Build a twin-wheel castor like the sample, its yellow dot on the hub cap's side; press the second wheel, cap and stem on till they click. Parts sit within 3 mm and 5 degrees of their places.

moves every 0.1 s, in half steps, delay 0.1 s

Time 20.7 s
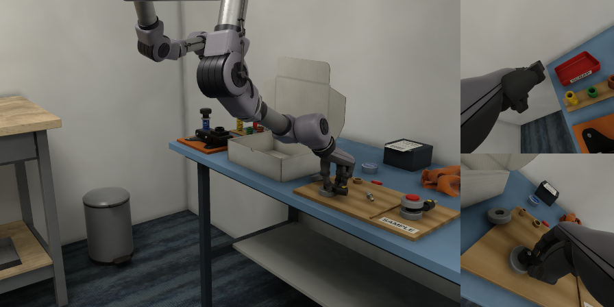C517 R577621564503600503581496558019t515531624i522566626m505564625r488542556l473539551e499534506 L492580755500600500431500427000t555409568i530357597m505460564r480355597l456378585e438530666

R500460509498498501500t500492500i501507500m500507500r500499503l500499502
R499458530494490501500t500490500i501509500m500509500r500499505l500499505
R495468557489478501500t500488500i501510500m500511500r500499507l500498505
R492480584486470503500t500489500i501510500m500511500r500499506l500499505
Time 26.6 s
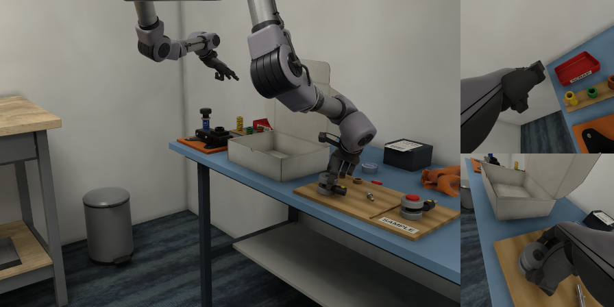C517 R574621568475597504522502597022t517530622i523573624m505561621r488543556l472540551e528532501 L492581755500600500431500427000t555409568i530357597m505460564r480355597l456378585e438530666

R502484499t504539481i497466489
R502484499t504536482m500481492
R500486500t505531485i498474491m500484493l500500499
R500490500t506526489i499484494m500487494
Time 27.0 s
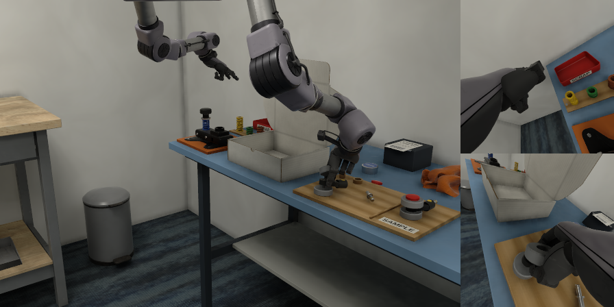C517 R574619568475597504523502597015t514533622i522564624m505562623r488543556l472540551e527531500 L492580755500600500431500427000t555409568i530357597m505460564r480355597l456378585e438530666

R500496500i499485495m500488495
hold
hold
Rt506532486i498480493m500484493l500500501
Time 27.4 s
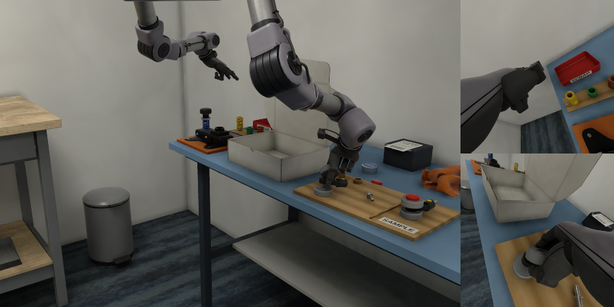C517 R574618568475597504523502597016t515532622i522565624m505561623r488543556l472540550e527531500 L492580755500600500431500427000t555409568i530357597m505460564r480355597l456378585e438530666

hold
hold
hold
R499502498501500497500
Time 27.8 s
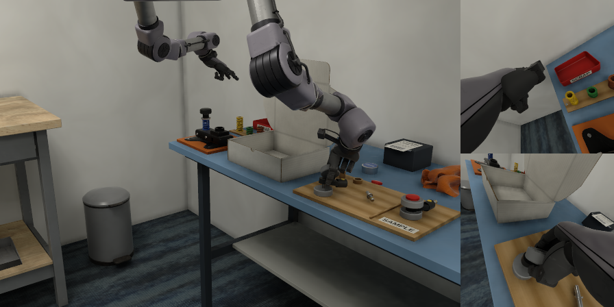C517 R574618568475597504523502597016t516531623i522564625m505560623r488543556l472540551e527531500 L492580755500600500431500427000t555409568i530357597m505460564r480355597l456378585e438530666

R499506498
R499508498501500497500
R500506500503500496500
R499506498503500496500
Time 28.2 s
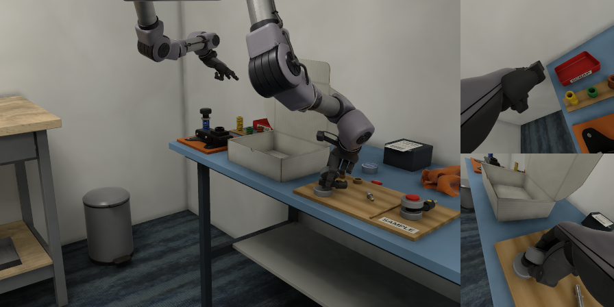C517 R574619568477597505523500597016t516531623i522564625m505560623r488543556l472540551e527531500 L492580755500600500431500427000t555409568i530357597m505460564r480355597l456378585e438530666

R499506498503500496500
R499506498
R499506498503500496500
hold
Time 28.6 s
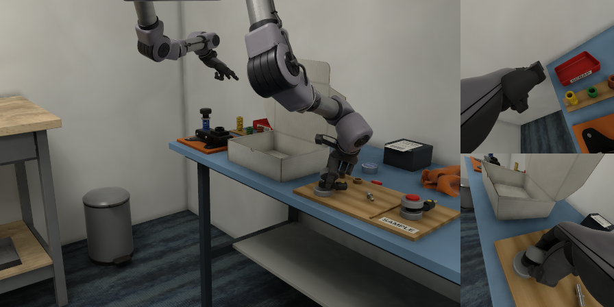C517 R574620568479598507523498597016t516531623i522564625m505560623r488543555l472540551e526531500 L492580755500600500431500427000t555409568i530357597m505460564r480355597l456378585e438530666

hold
hold
hold
Rt503517495i499490497m500492497
Rt500499500i500499500m500499500
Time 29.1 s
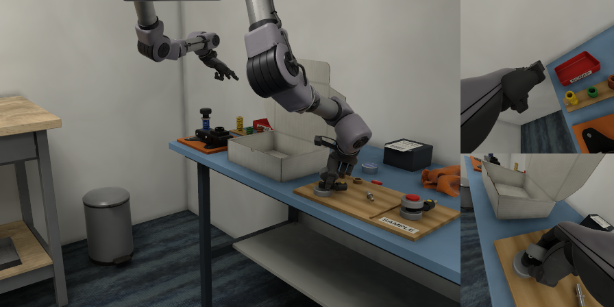C517 R574621568480598507523497597016t516531623i522564625m505560623r488543555l472540551e526531499 L492580755500600500431500427000t555409568i530357597m505460564r480355597l456378585e438530666

Ri500501500m500501500
R499502498
Rt500501500i500501500m500501500
R500500500t500500499i500501500m500501500
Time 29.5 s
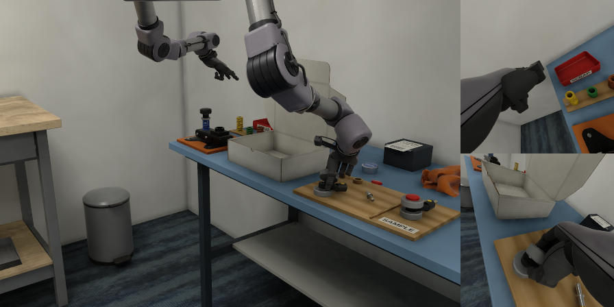C517 R574621568480598507523497597020t516529623i522566625m505562624r488543556l472540551e526531499 L492580755500600500431500427000t555409568i530357597m505460564r480355597l456378585e438530666

Rt500496500i500505500m500506500
Rt500490500i501510500m500512500r500498505l500499504
Rt499487501i501512500m500515501r500499505l501497505
Rt499488501i501511500m500513501r500499505l501498506
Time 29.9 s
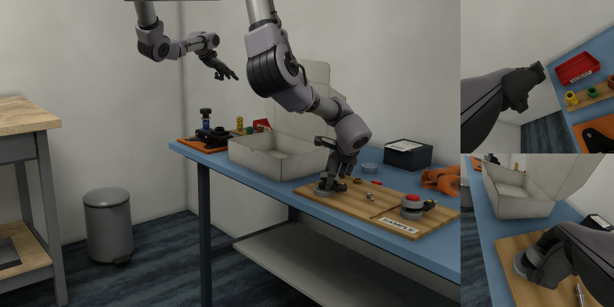C517 R574621568480598507523497597034t516523623i523573625m505570624r488542558l472539553e526531499 L492580755500600500431500427000t555409568i530357597m505460564r480355597l456378585e438530666

Rr500499505l500499504
Ri500502501r500499505l500500503
Rr500499504l500500502
Ri500499500
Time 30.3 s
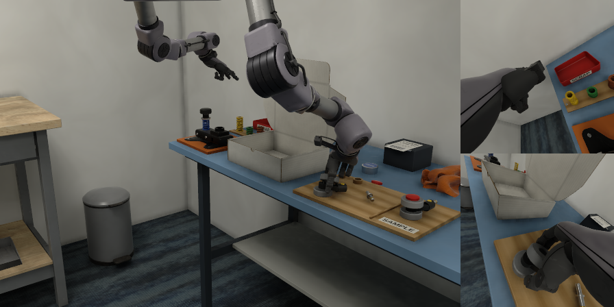C517 R574621568480598507523497597053t515513624i524582626m505580625r489541564l473538558e526531499 L492580755500600500431500427000t555409568i530357597m505460564r480355597l456378585e438530666

hold
R501500497
R500500496
R499500494
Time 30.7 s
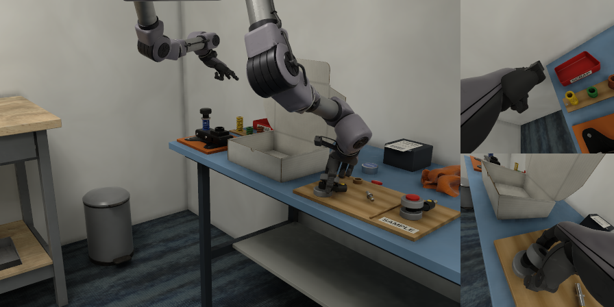C517 R574621567480598507523497597053t515513624i524581625m505580625r489540566l473538559e526531499 L492580755500600500431500427000t555409568i530357597m505460564r480355597l456378585e438530666

R497500495
R499500494i500499500
hold
R499500494
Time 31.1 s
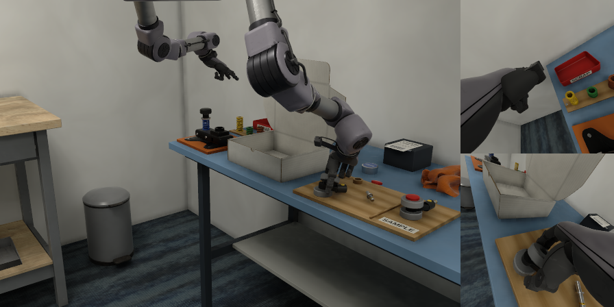C517 R574621566480598507523497597053t515513624i524581625m505580625r489540566l473538559e526530498 L492580755500600500431500427000t555409568i530357597m505460564r480355597l456378585e438530666

R497500495
R497500495
R499500494
hold
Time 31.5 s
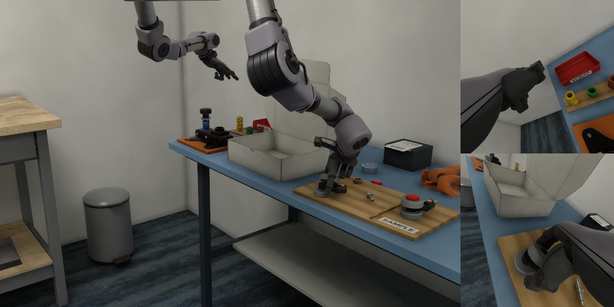C517 R573621565480598507523497597053t515513624i524581625m505580625r489540566l473538559e526530498 L492580755500600500431500427000t555409568i530357597m505460564r480355597l456378585e438530666

R500500496
Ri500499500
hold
hold
R500498500497500502500t500497500i500503500m500504500
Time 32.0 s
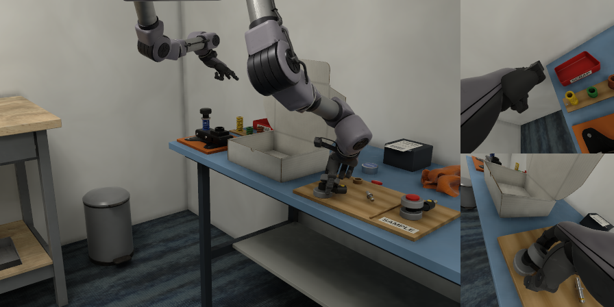C517 R573621564480598507523497597053t515513624i524580625m505580625r489540566l473538559e526529497 L492580755500600500431500427000t555409568i530357597m505460564r480355597l456378585e438530666

R501496497492498502500t500496500i500505500
R502494499489496504500
R500492500482496505500i500502500
R500490504474494507500
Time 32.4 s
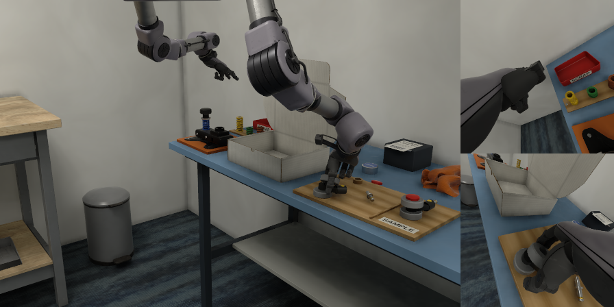C517 R573620564478598502521503598060t515510624i524585625m505584625r489540566l473538559e526530498 L492580755500600500431500427000t555409568i530357597m505460564r480355597l456378585e438530666

R502490508470494508500
R506488510467492507500
R506486510465492508500
R506486510465492508500
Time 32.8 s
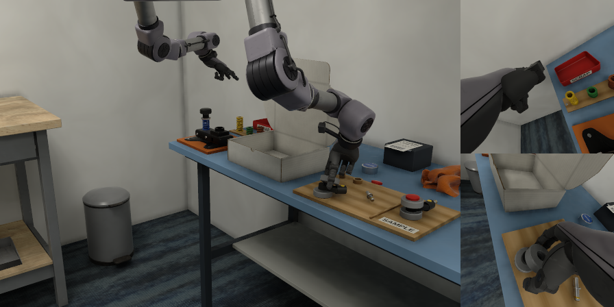C517 R574618564474595480516524596061t515509624i524585625m505584625r489540566l473538559e526534505 L492580755500600500431500427000t555409568i530357597m505460564r480355597l456378585e438530666

R504488511468494509500
R503492510474494507500
R501494506480496504500
hold
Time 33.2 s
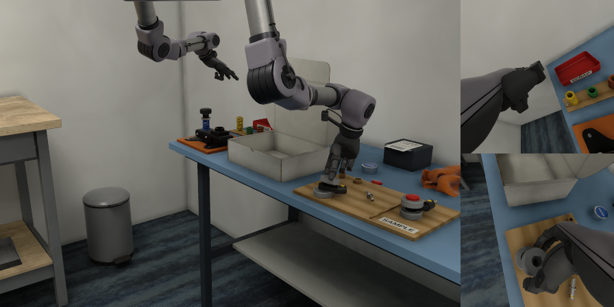C517 R574615565470586459510546588061t515509624i524585625m505584625r489540566l473538559e527539518 L492580755500600500431500427000t555409568i530357597m505460564r480355597l456378585e438530666

R500500500497498502500
hold
R501500502
R498500501502500499500
